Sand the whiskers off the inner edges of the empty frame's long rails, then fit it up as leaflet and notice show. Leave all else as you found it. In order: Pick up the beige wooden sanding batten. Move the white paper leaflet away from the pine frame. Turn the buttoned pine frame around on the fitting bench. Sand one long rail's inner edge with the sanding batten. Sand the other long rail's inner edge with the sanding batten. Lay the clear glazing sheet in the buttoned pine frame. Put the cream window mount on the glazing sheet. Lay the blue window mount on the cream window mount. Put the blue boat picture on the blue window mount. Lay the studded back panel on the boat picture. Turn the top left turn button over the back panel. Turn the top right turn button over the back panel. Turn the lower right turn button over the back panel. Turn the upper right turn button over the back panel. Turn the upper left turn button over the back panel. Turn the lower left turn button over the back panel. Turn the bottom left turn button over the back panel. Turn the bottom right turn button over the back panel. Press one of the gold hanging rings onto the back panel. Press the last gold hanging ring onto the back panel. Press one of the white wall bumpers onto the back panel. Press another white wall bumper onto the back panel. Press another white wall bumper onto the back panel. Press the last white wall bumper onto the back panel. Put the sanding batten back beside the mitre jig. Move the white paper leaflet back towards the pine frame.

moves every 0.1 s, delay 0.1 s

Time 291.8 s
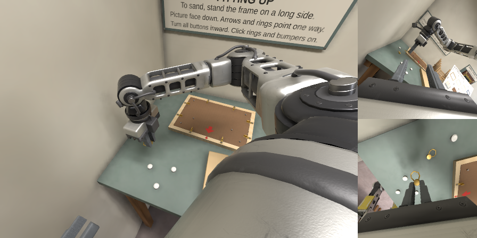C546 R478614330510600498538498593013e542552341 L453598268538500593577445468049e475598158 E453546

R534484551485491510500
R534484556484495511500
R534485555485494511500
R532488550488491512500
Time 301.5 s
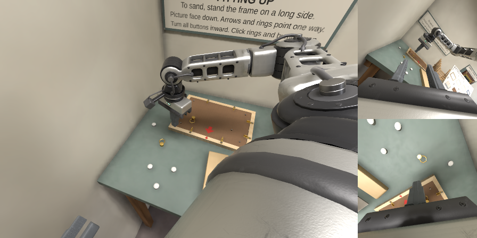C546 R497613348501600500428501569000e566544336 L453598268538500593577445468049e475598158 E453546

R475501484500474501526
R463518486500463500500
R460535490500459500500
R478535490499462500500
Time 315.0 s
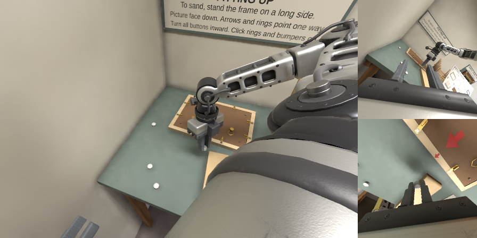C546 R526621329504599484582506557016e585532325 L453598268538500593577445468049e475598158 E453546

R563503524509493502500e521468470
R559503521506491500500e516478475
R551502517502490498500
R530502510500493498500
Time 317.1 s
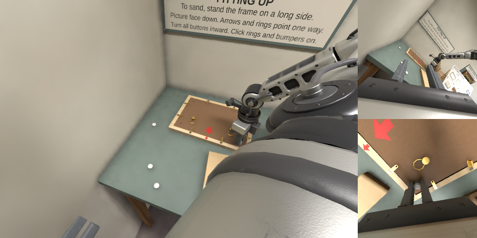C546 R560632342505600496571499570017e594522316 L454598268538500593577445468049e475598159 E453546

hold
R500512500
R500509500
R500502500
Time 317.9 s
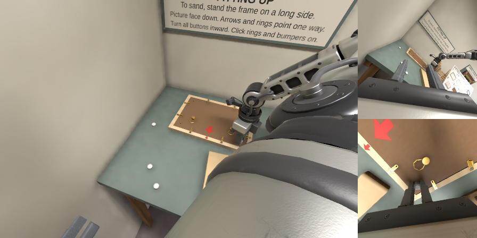C546 R560630341504600496571500570016e594520314 L453598267538500593577445469049e475598158 E453546

hold
hold
R499500500
R499502500
R500503500
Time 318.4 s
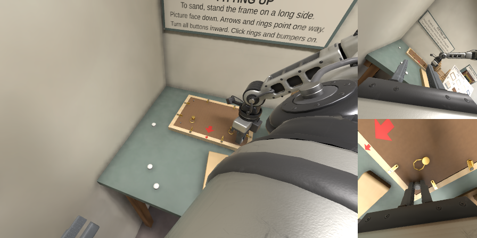C546 R560629341504600495571500570016e594520314 L453598267538500593577445468049e475598158 E453546

R500502500
hold
R500500500500500500510
hold
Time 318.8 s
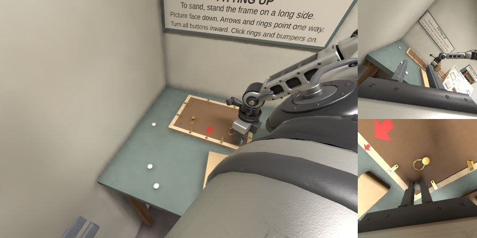C546 R560631341504600496571500570016e594520315 L453598267538500593577445468049e475598158 E453546

hold
R500500500
R500499500
R500493500
R500486500500500500505
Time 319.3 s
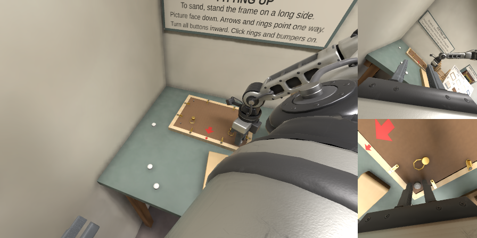C546 R560630341504600496571500570026e594520315 L453598268538500593577445468049e475598158 E453546

R500483500
R498483499499500500500
R490488494495500501500
R478492488490500502500
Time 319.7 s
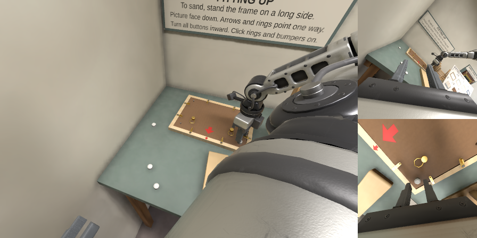C546 R559623341504600495571501570031e595517311 L453598268538500593577445468049e475598158 E453546

R461492478483500503500
R446490470478500503500
R438493467482499502500
R437499467491499500500
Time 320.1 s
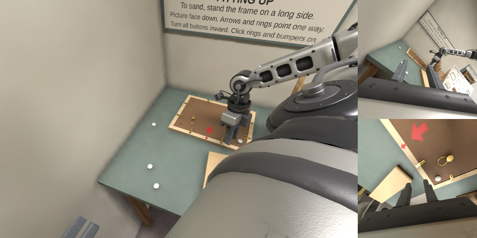C546 R544620332500596473571519568031e592523317 L453598268538500593577445468049e475598158 E453546

R438505468500498498500
R439509469507497497500
R438510470509497497500e453541528
R438511470510498497500e442544525
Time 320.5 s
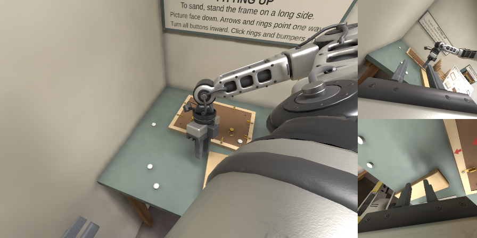C546 R517621318504595470569519570031e580538329 L453598268538500593577445469049e475598158 E453546

R438510471511497498500e434544519
R441510471511496500500e431539511
R449508476513495504500
R461505482514493508500
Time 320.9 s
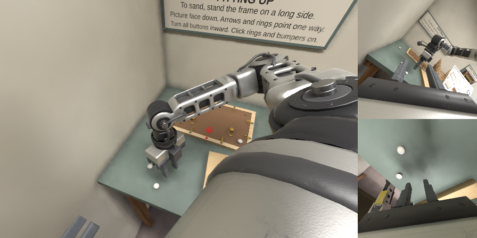C546 R488626305508599488564504576031e547559338 L453598268538500593577445469049e475598158 E453546

R479502490509495506500
hold
R500500500500500501500
hold
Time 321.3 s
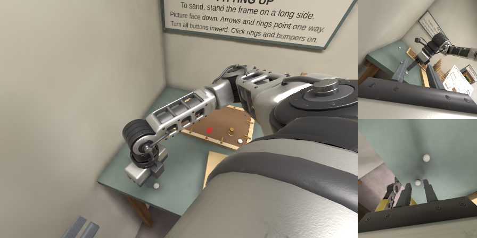C546 R480627301502600499560500580031e541562337 L453598268538500593577445469049e475598158 E453546

R500501500
R498506501
R497511500
R500515498
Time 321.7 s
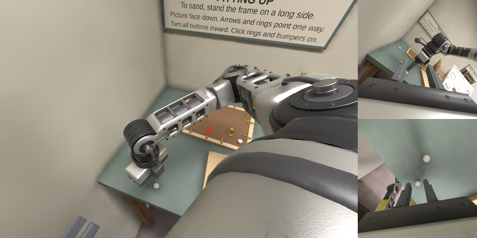C546 R480628301501600499560500580031e541562337 L453598268538500593577445468049e475598158 E453546

R505516495
R507513495
R505509496
R503505498
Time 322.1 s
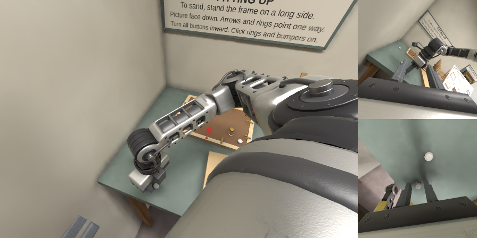C546 R481634300501600499560500580031e542565336 L453598268538500593577445468049e475598158 E453546

R501502499500500500468
hold
hold
hold
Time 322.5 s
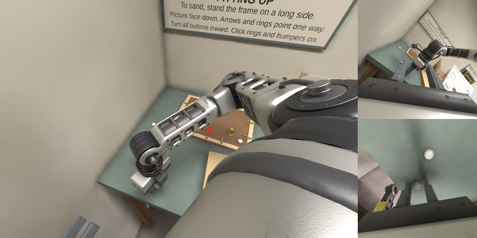C546 R482635299501600499560500580031e542565335 L453598268538500593577445468049e475598158 E453546

hold
hold
R500499501
R498494502
R496488504
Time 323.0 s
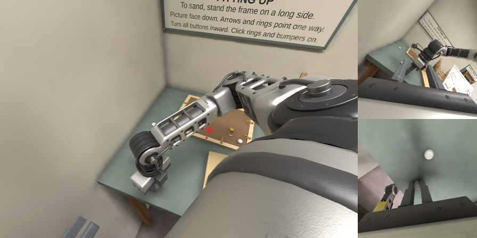C546 R482635299501600499560500580016e542565335 L453598268538500593577445468049e475598158 E453546

R497482512498500498500
R500479522496501497500
R510482540491501493500
R521487555487502490500
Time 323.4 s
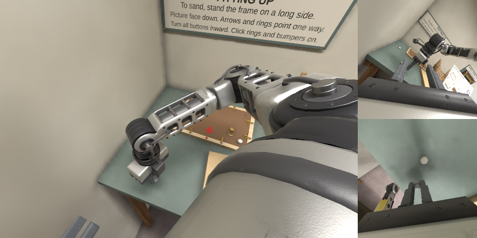C546 R481628305503600496560501580016e543561337 L453598268538500593577445468049e475598158 E453546

R526490563485503489500
R528492565486502490500
R527493566490502494500
R527495567494502498500
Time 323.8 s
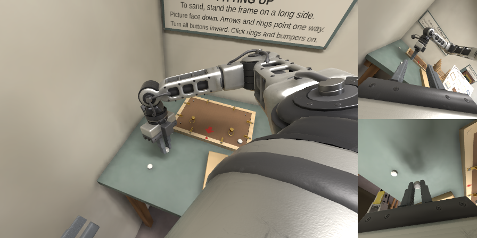C546 R492623334518595473564509576016e552552339 L453598268538500593577445469049e475598158 E453546

R526497570501502504500
R525500571506502510500
R524501572509502513500
R523501573511502514500
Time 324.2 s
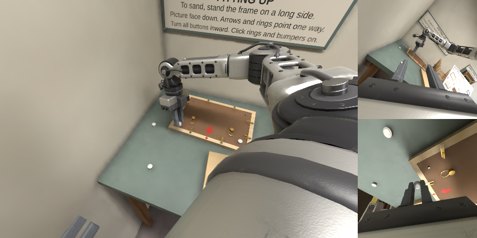C546 R502622360511596473566513574016e555549339 L453598268538500593577445469049e475598158 E453546

R523501573512502515500
R524502571512502513500
R524504562512502501500
R522505549512503489500
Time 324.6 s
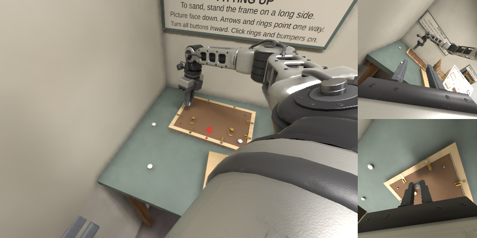C546 R513622391490599487566516574016e555549339 L453598268538500593577445469049e475598158 E453546

R513503528508502489500
hold
hold
hold
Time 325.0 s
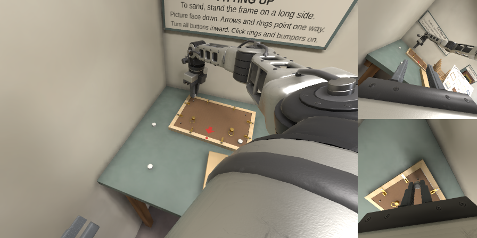C546 R519623404500600498569501573016e546550341 L453598268538500593577445469049e475598158 E453546

hold
hold
R500505500
R500511500
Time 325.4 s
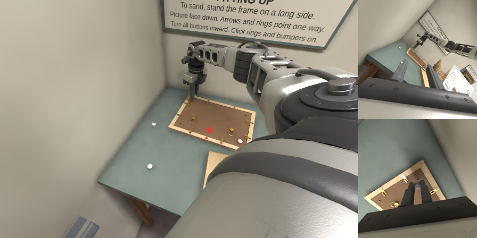C546 R519623404501600499569501573016e546550341 L453598268538500593577445468049e475598158 E453546

R500515501
R500516501
R500514500
R500511500
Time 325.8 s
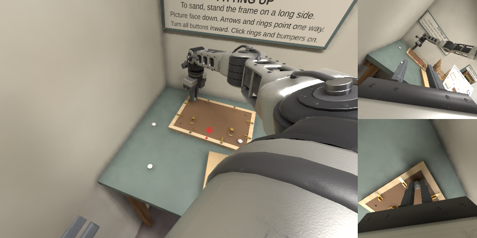C546 R519630404501600498569501573016e542553340 L453598268538500593577445468049e475598158 E453546

R500511500
R500513500
R500516500
R500517500
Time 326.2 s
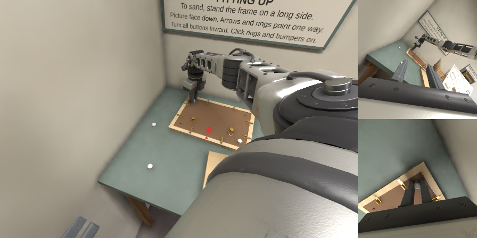C546 R519632405500600499569501573016e538555341 L453598268538500593577445468049e475598159 E453546

R500518500
R500517499500499499500
R500513499
R500509499
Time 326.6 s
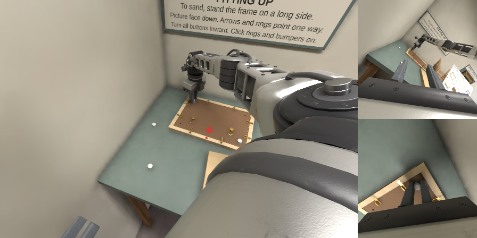C546 R519632405501600499569500573016e538555341 L453598268538500593577445468049e475598159 E453546

R500503499
R500496499
R500493499
R501491499
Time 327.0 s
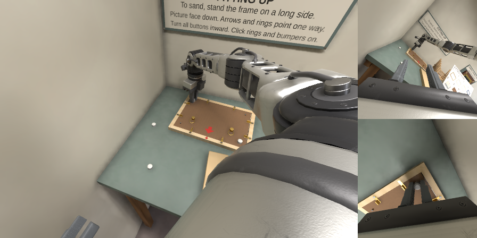C546 R519631404501600499568500573016e541554340 L453598267538500593577445469049e475598158 E453546

R500492499
hold
hold
hold
R500500500
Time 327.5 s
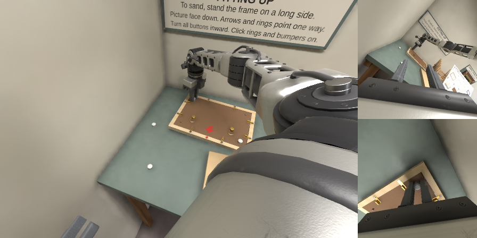C546 R519629404501600499568500573016e543553340 L453598267538500593577445468049e475598158 E453546

R500502500
R500503500
R500502500
R500501500
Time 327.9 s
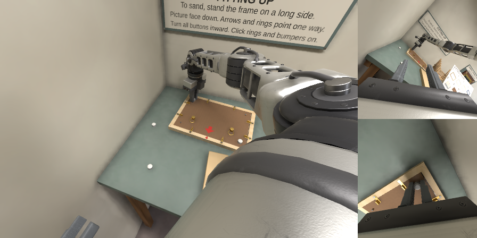C546 R519631404501600499568500573016e541554340 L453598267538500593577445469049e475598158 E453546

R500500500500500500510
hold
hold
hold
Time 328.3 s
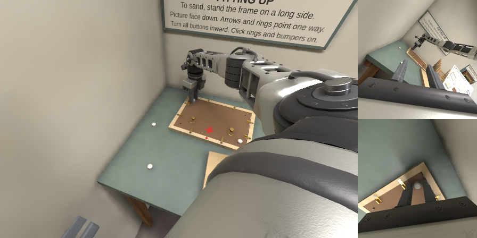C546 R519631404501600499568500573026e541554340 L453598268538500593577445468049e475598158 E453546

R500499500
R500493499
R500486499500500500506
R500483500
R499484499
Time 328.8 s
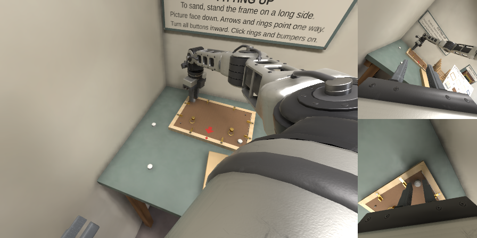C546 R519627404501600499568500573032e545551340 L453598268538500593577445468049e475598158 E453546

R493489493499501499500
R484493486498503498500
R471493474497505496500e501494501
R459492464497507495500e497495502
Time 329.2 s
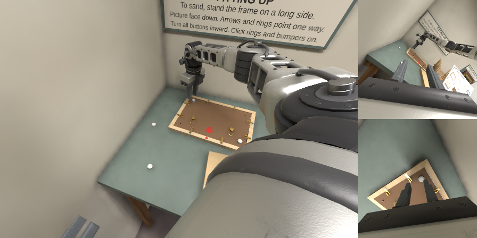C546 R514622400503600497571500571032e547549341 L453598268538500593577445468049e475598158 E453546

R453494459499512497500e498497501
R452497458502516499500
R456504459503519501500
R459511461503520503500
